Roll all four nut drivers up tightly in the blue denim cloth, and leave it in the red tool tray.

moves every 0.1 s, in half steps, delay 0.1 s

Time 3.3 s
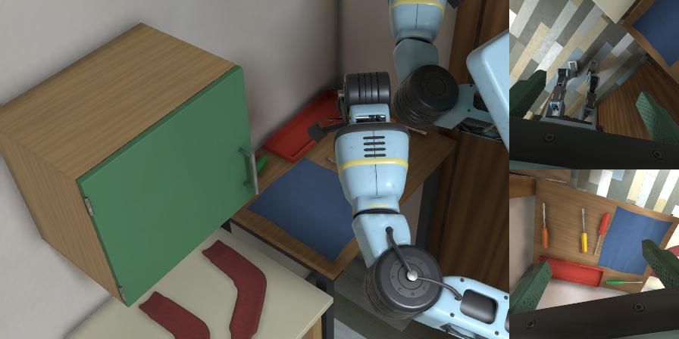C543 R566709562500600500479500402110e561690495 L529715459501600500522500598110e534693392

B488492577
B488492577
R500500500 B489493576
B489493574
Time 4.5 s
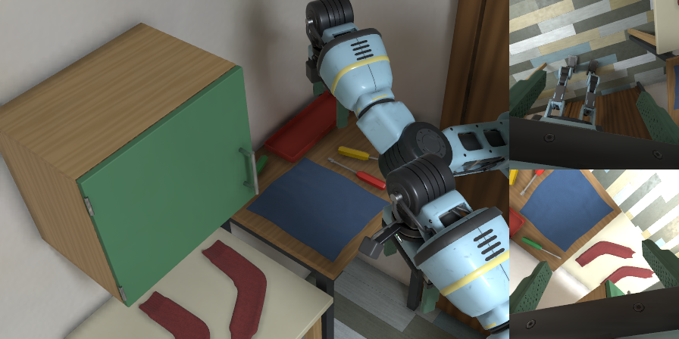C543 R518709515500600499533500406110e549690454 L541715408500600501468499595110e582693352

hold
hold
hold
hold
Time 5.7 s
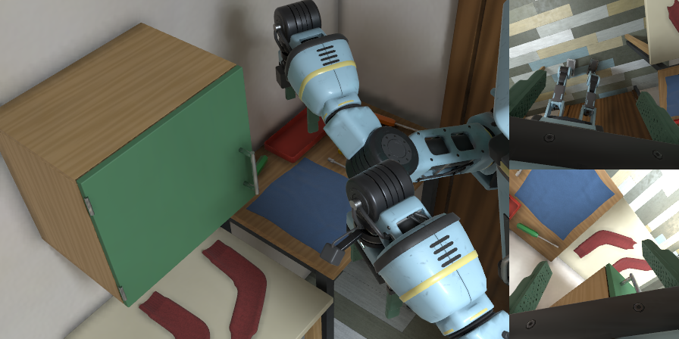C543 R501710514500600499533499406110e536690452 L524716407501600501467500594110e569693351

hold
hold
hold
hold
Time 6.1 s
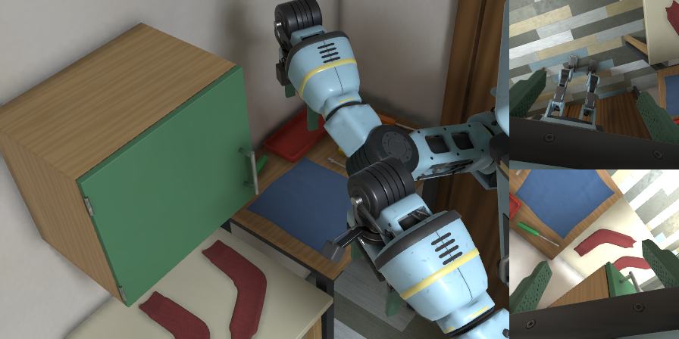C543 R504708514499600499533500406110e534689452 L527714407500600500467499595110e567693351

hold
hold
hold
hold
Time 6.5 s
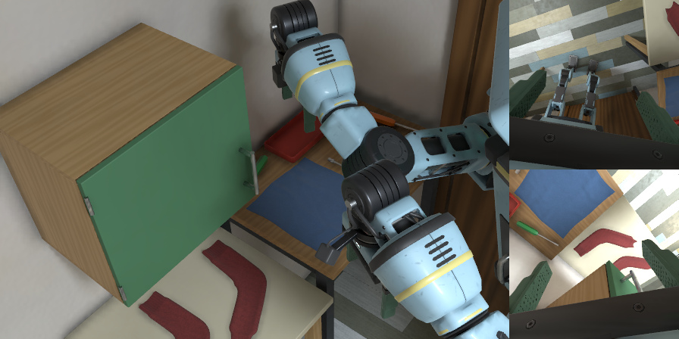C543 R502709514500600499533499406110e533690452 L525715407500600501467500595110e567693351

hold
R512518521502506499497e504490500
R529534544504512498500e505484502
R538546560505516498494e496496511 L503498501
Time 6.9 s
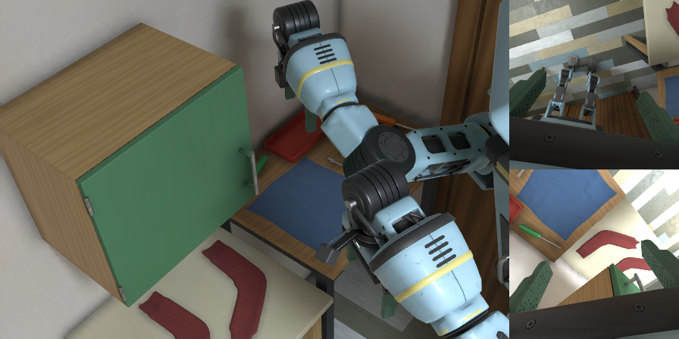C543 R504712517500600500530500405107e534689452 L525715407500600501467500595110e567693351

R542554569505518498490
R544558572505518498500
R545560574507518497495
R546558573507518497500
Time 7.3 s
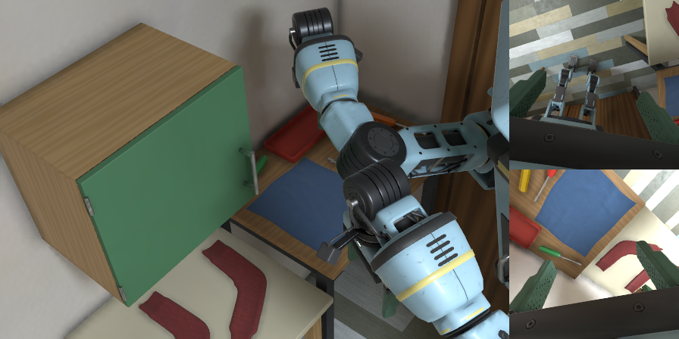C543 R513724532502600504518503402092e531691457 L525715407500600501467500595110e567693351

R546558573507520497495
R546560573507520497500
R546560573506520495495e476526553
R546560573506520495500
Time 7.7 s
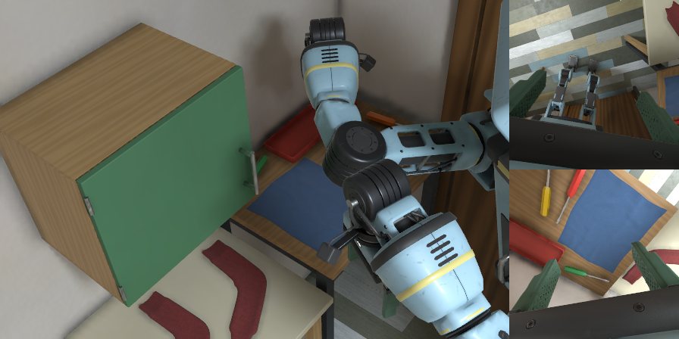C543 R524737548506600508503508400082e525698466 L525715407500600501467500595110e567693351

R546558573506520495495
R547558575505520496500
R545558576505518496495
R545558574506518495500
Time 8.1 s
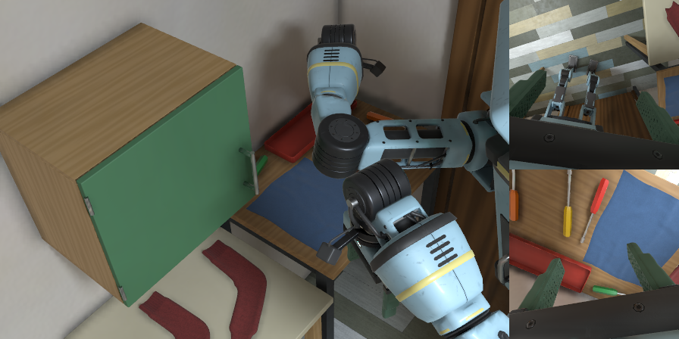C543 R534751564511599510488511401072e520705480 L525715407500600501467499595110e567693351

R546558572506520495494
R546560572505520496500
R546560573505520496495
R547560575505520496500
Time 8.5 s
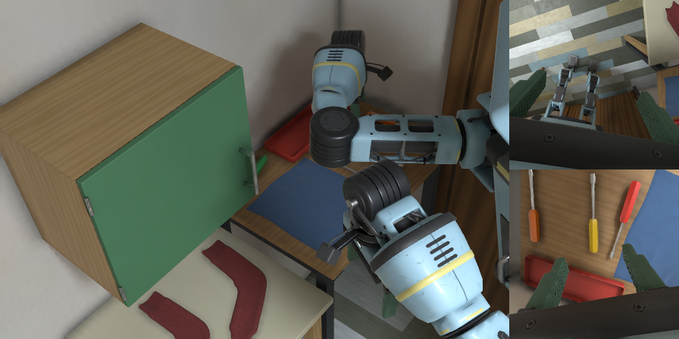C543 R544764580516598511474515405061e518713497 L525715407500600501467500595110e567693351

R546558573505520496495
R546558573505520496500
R545560574504518494495
R544560572504518494500
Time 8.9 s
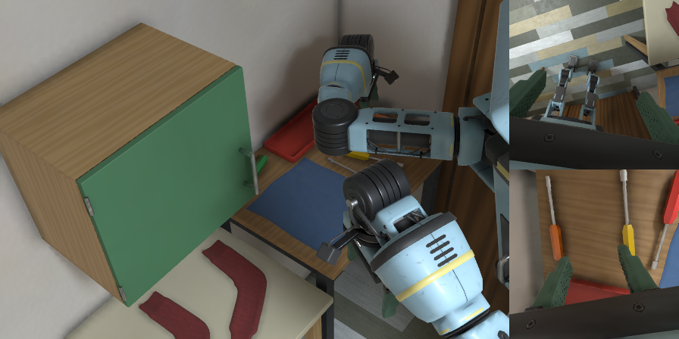C543 R554777597522597511461519410051e521721514 L525715407500600501467500595110e567693351

R544558572505520496496
R542554569505520496500
R540552563504518494497
R534546555503514497500
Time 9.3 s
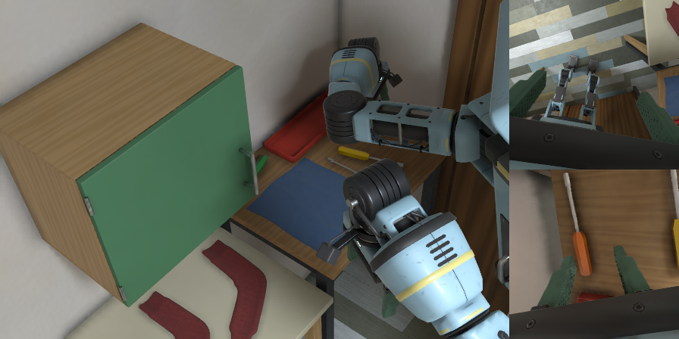C543 R563790612528596509449523417044e529729531 L525715407500600501467500595110e567693351

R529536544501512497500
R516520526
hold
hold
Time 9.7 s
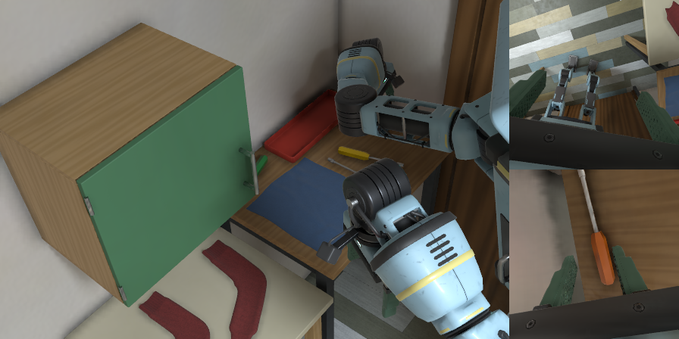C543 R568797620530595507443524421044e536733541 L525715407500600501467500595110e567693351

hold
R500528504500496500500
R500558509500492500500
R501562508500492500500
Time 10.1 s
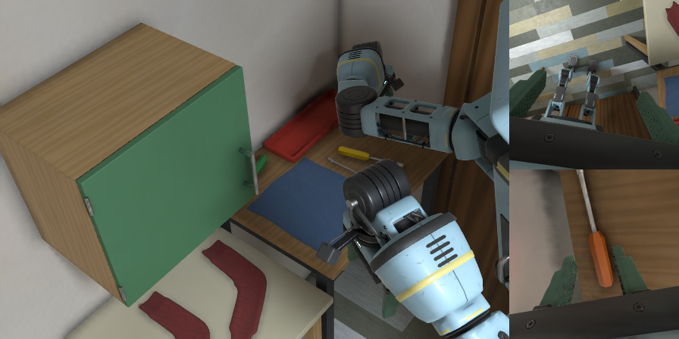C543 R568801621530595508445524420044e536734541 L525715407500600501467500595110e567693351

R502552505500494500500
R503538503
R505526502502498499471
R503516501
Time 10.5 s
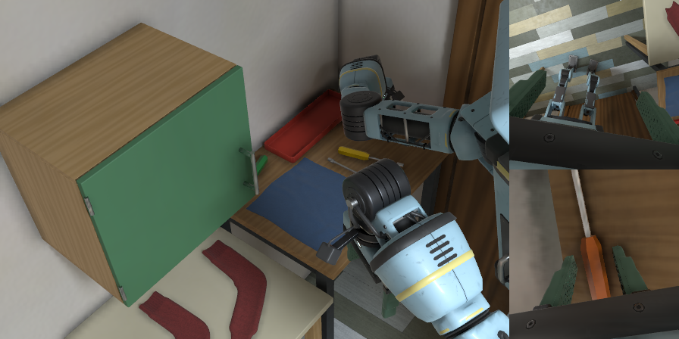C543 R569811622530595510448525418044e539739543 L525715407500600501467500595110e567693351

R500508500
hold
R500504500
R500506500
R500504500
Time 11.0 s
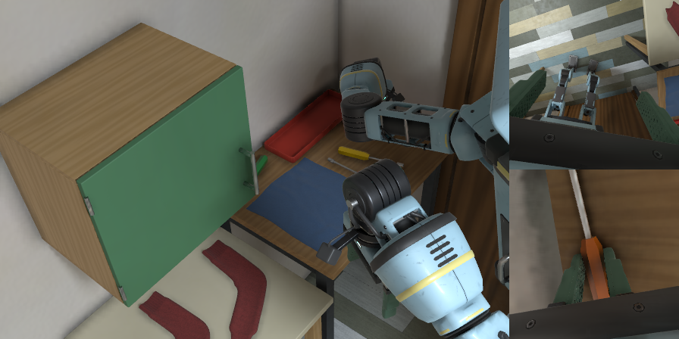C543 R569812622530595510449525418024e540740543 L525715407500600501467500595110e567693351

R500486500
R497462497
R488440483498494501500
R476436467496484502500
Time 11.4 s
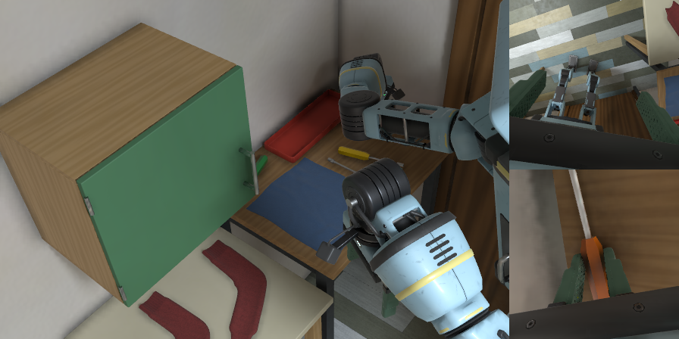C543 R568807622530595510449525418024e539738542 L525715407500600500467500595110e567693351

R458456446496474502500
R444482429495466502500
R439496418492460501500
R439500418491460500500
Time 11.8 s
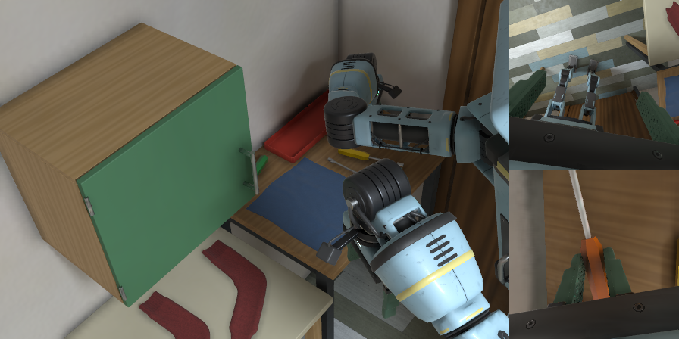C543 R558799609525596513468521408024e529732530 L525715407500600500467500595110e567693351

R439502418491462500500
R439502418492462501500
R439502418493460499500
R439500418493460499500
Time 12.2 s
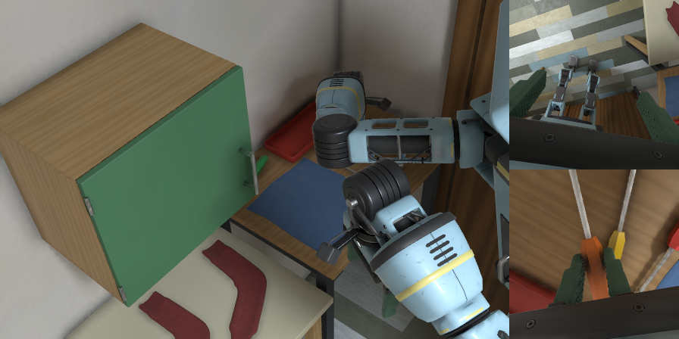C543 R545799590520597515497516401024e521728511 L525715407500600500467500595110e567693351

R439500418491460500500
R439502418490460498500
R437502419492462497500
R438502421492462497500
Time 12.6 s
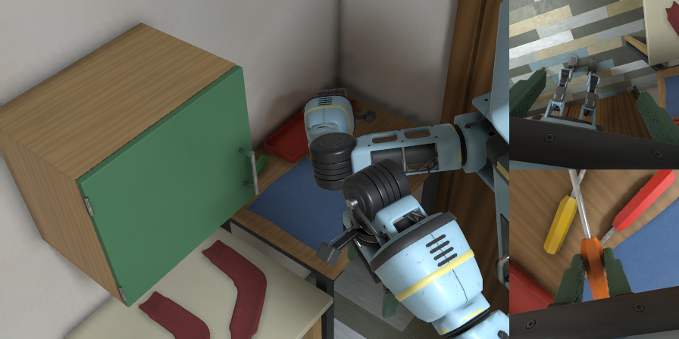C543 R531799572517598515528510404024e519725492 L525715407500600500467500595110e567693351

R439502418492460497500
R439502418494460496500
R439500418494462496500
R440504422494462496500
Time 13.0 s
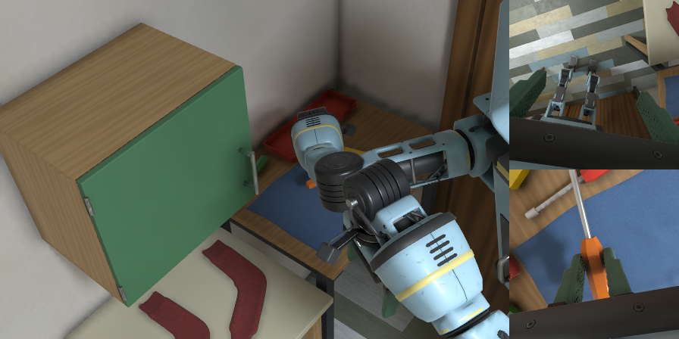C543 R517799554515598515555505417024e520723475 L525715407500600500467500595110e567693351

R450516433494468496500
R462532449496474495500
R478544470497484499500
R491548489
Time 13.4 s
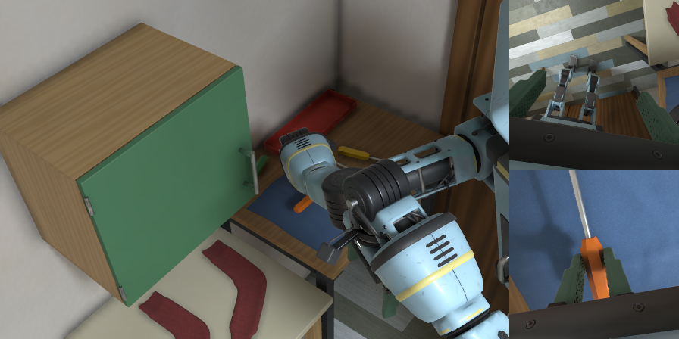C543 R507804541514598515573500431024e524724464 L525715407500600501467500595110e567693351

R499540498
R500528500
R500516500
R500508500
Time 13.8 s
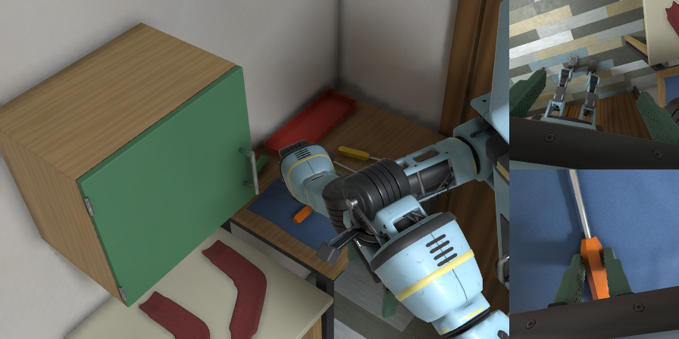C543 R507811540513598515573500432024e524729465 L525715407500600501467500595110e567693351

hold
hold
hold
hold
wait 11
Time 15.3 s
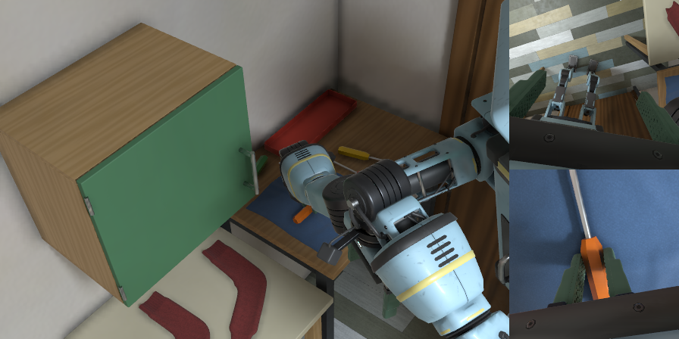C543 R507811540513598515573500432024e524729465 L526715407500600501467500595110e567693351

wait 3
R499508503500500500510
R499508503500500500507
hold
R500498500
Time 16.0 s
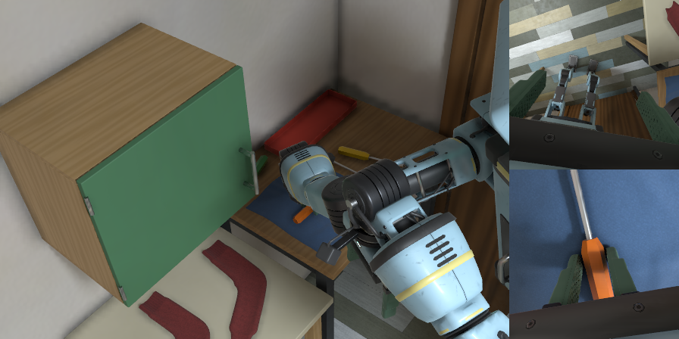C543 R507813541514598515573500432031e524730465 L525715407500600501467500595110e567693351

R502496499
R500478500
R498456501
R493436508500498500500
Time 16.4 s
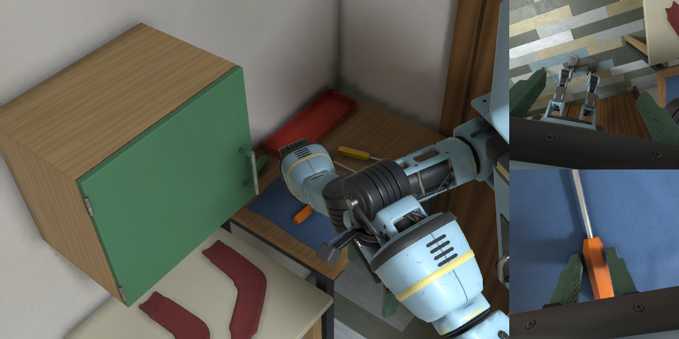C543 R507809541513598515573500432031e524729465 L525715407500600501467500595110e567693351

R482428519499496503504
R465446540500492509500
R447476563499486513503e481480561
R437496575498484514500
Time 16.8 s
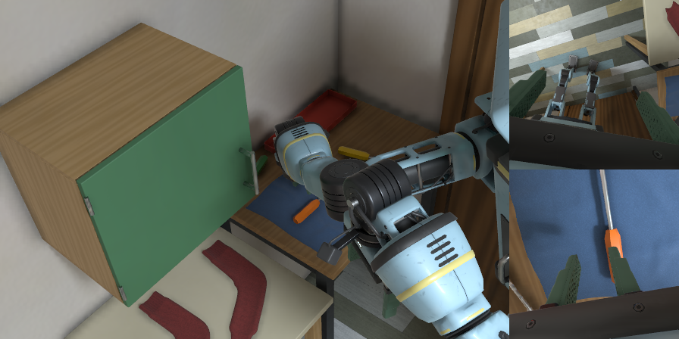C543 R501796547508599515576504436037e522721467 L526715407500600501467499595110e567693351

R435500575498484514503
R437502575498484516500
R436500573497484517500
R441502568496484515500
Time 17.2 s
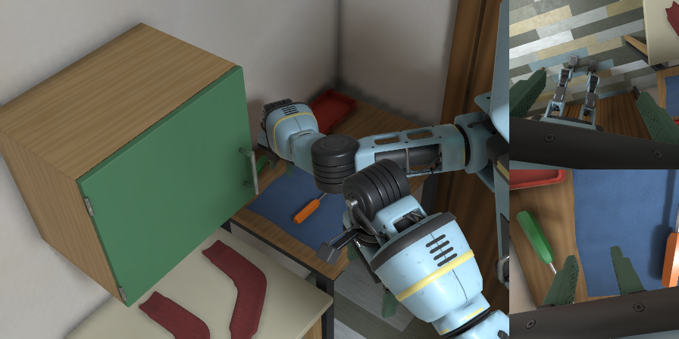C543 R487796564495599513583511445040e519721485 L525715407500600501467500595110e567693351

R446502564498484514504
R450502555497486512500
R458502548498490510500
R474502529499494507500
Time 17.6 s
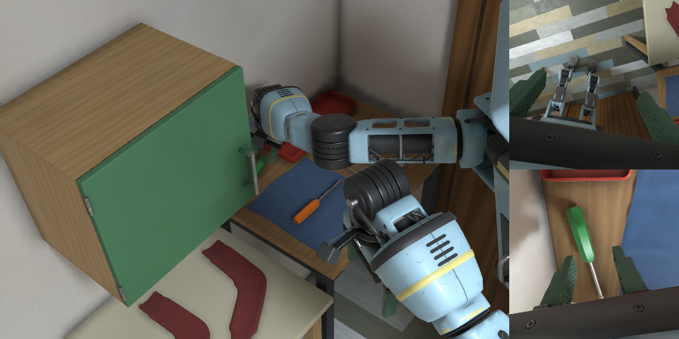C543 R476796577485598510587518454044e519722504 L525715407500600501467500595110e567693351

hold
hold
hold
R489528496
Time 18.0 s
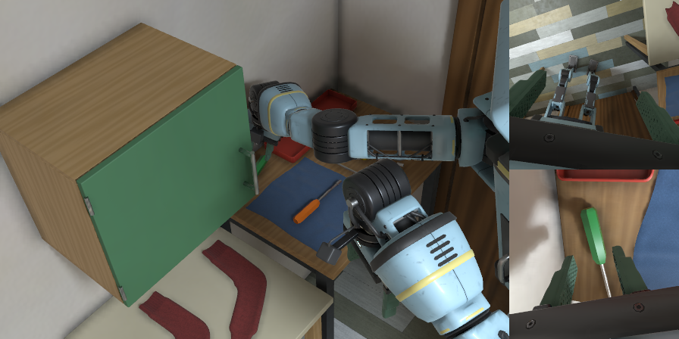C543 R474796579483598509588519456044e520723509 L525715407500600501467500595110e567693351

R481556491500498500500
R481562493
R485552496
R492540497
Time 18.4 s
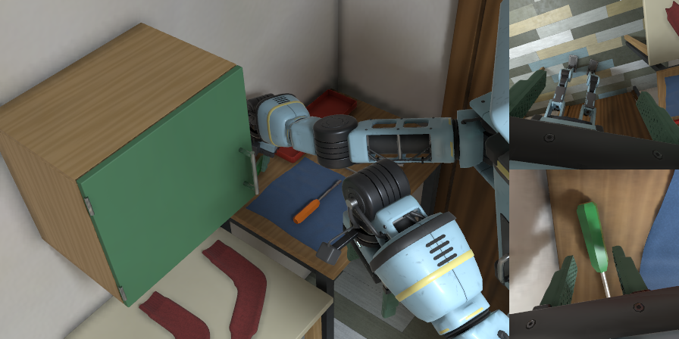C543 R470807578483598509588519457044e522730512 L525715407500600501467500595110e567693351

R497528499501500502471
R498516501
hold
R500502500
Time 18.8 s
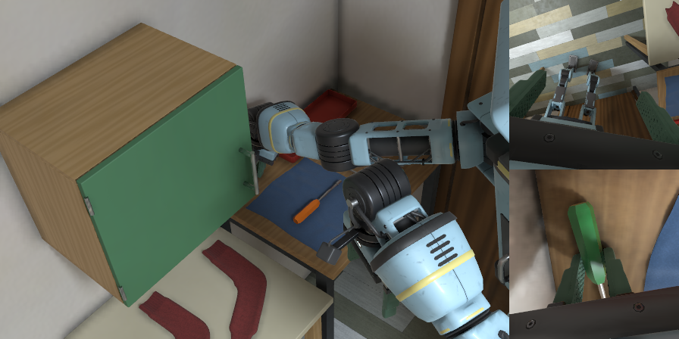C543 R469812578482598509588520457024e523734514 L525715407500600501467500595110e567693351

R500504500
hold
R500502500
R500484500
R503460497
R515436489499504498500
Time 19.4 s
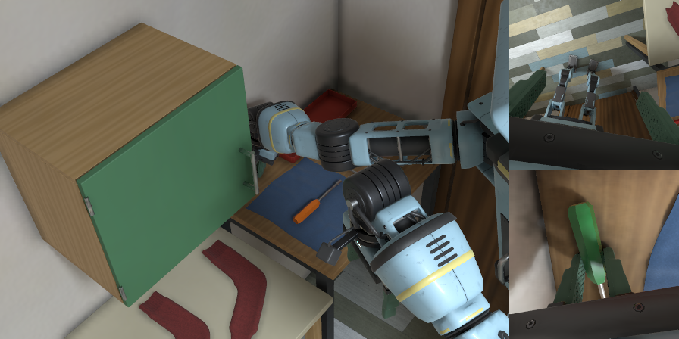C543 R470811578482598509588520457024e523733514 L525715407500600501467500595110e567693351

R535432480498508495500
R562454468496512491500
R584480458495516489500
R593496454492518488500
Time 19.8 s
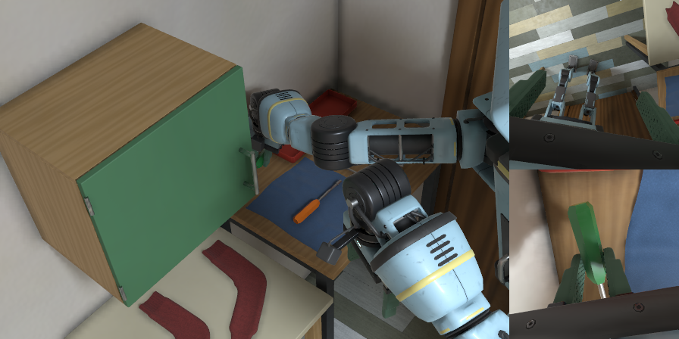C543 R477799574485599508586517452024e519723503 L525715407500600501467500595110e567693351

R594500451492518488500
R596500450492518488500
R592502452492518488500
R580516459492516488500
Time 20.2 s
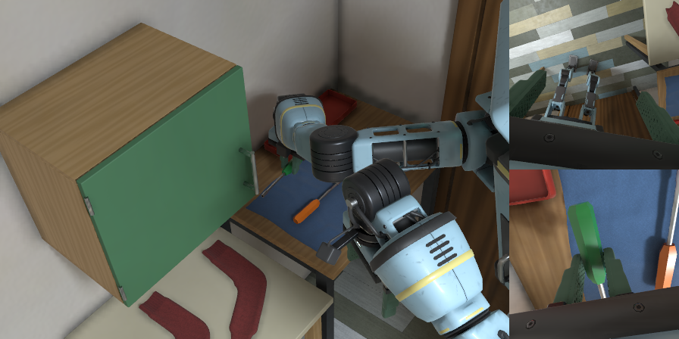C543 R497798563494600505579508440024e518718489 L525715407500600500467500595110e567693351

R565534469493512490500
R538548483496508495500
R515550495e499522507
R506542499e500518509
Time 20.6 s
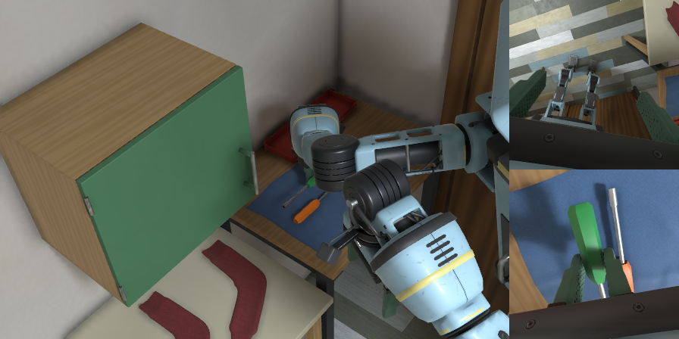C543 R511804556499600500574501432024e519720485 L525715407500600501467500595110e567693351

R502530499
R499516498
R500508500
hold
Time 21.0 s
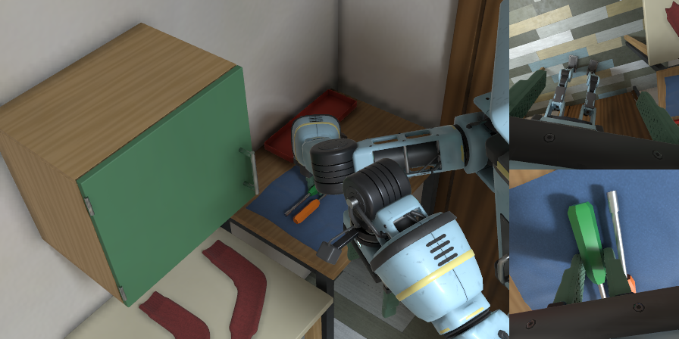C543 R511812556500600500573500432024e519724486 L525715407500600501467500595110e567693351

R500500500
hold
R500500500
R500500500499500498510
R500500500499500498507
R500498500500500500500
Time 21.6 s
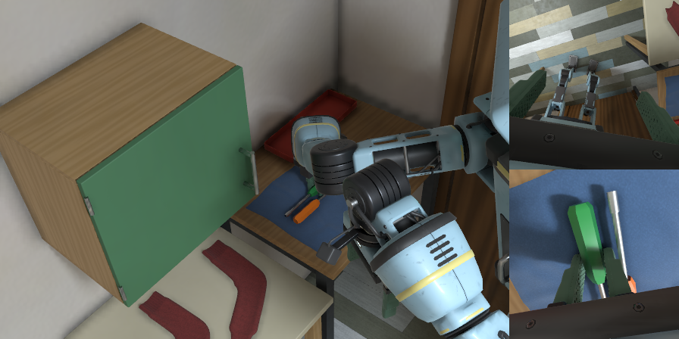C543 R511812556500600500573500432027e519724487 L525715407500600501467500595110e567693351

hold
hold
hold
R500496500
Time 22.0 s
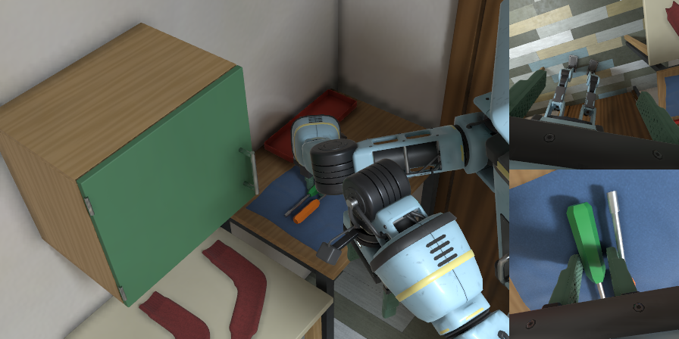C543 R511812556500600500573500432031e519724486 L525715407500600501467500595110e567693351

R500472500
R501446502500496500500
R509432511500480500500
R522432525500460500504
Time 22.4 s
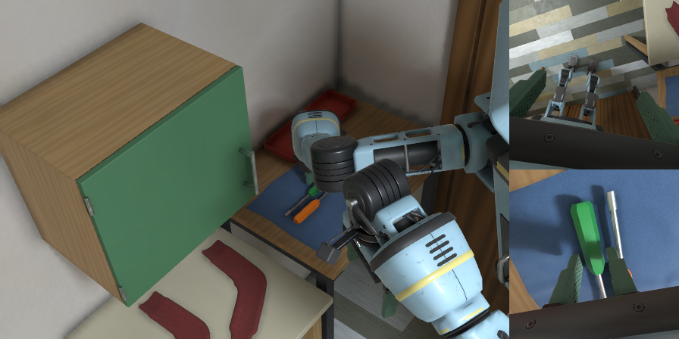C543 R511806556500600500574500433031e519720485 L525715407500600501467500595110e567693351

R536458541499436498500
R548486553499418498506
R552498558499410498500
R552500556499410498503
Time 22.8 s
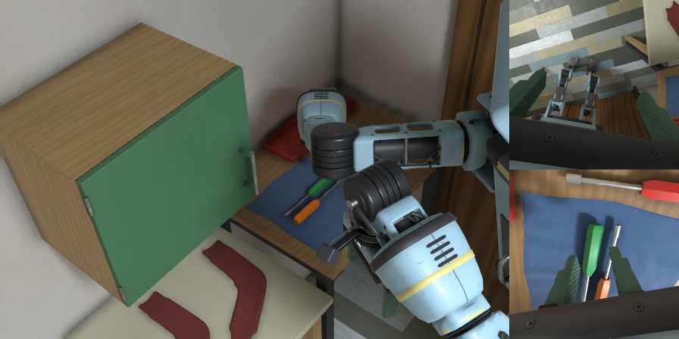C543 R519796564500600500596500472037e518716491 L525715407500600501467500595110e567693351

R552500556499410498500e504502557
R552500556500408500500
R550498557500408500500
R550500557499410498504
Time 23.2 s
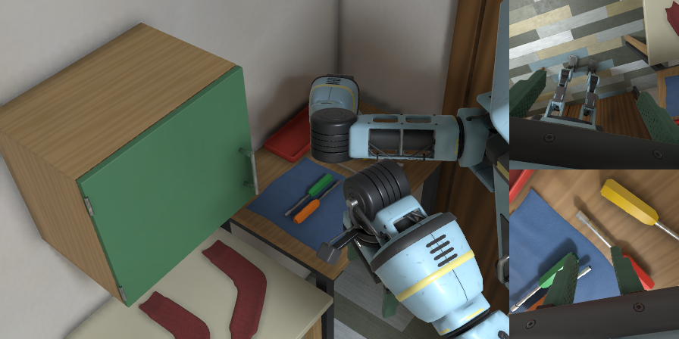C543 R530796576500600500592500540040e519717504 L525715407500600501467500595110e567693351

R547500551499416498500
R539498544500428500500
R525498526502456499500
hold
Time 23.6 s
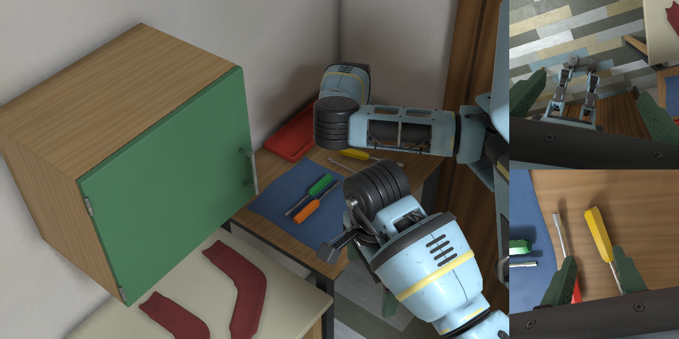C543 R540796588500600500551500586044e522719516 L525715407500600501467500595110e567693351

hold
hold
R505530498500498500500
R511558495
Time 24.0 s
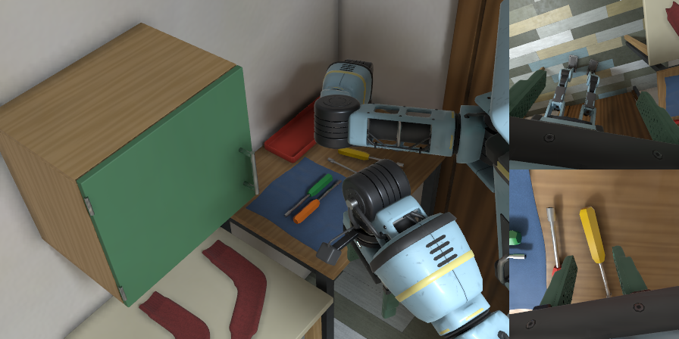C543 R541796589500600500545500589044e522720517 L525715407500600501467500595110e567693351

R509562496500498500500
R505554498
R504542498
R502528499500500500471
